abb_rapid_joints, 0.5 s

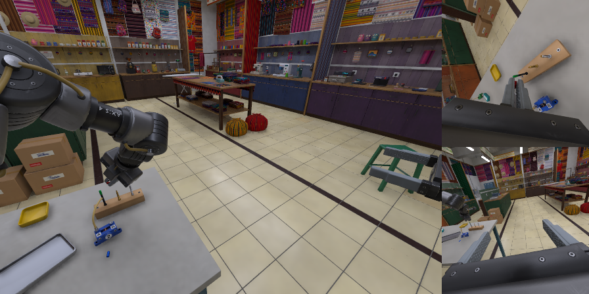R joints 3 69 38 129 -48 9 -88, 480 -381 287, 78 63 -7, 63 -77 5, 110. L joints 127 6 -147 92 -78 10 -44, 608 352 140, 22 67 -71, -27 -65 -71, 6. Torso joints 635. Base. Camera 142 -2 500, 89 -1 -46, -1 -100 0
T_ROB_R: MoveAbsJ [2.7,68.7,37.5,129.2,-47.6,9.3,-87.9], vmax, fine, tool0;
T_ROB_R: g_MoveTo 110.0;
T_ROB_L: MoveAbsJ [127.3,6.1,-146.8,92.0,-77.8,10.0,-44.3], vmax, fine, tool0;
T_ROB_L: g_MoveTo 6.0;
Set_torso [634.8];
Set_base [0.0,0.0,0.0];

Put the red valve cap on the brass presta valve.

T_ROB_R: MoveAbsJ [2.7,68.7,37.6,129.2,-47.7,9.3,-87.9], vmax, fine, tool0;
T_ROB_L: MoveAbsJ [125.8,7.7,-147.0,92.3,-74.7,4.9,-92.8], vmax, fine, tool0;
T_ROB_L: g_MoveTo 0.0;
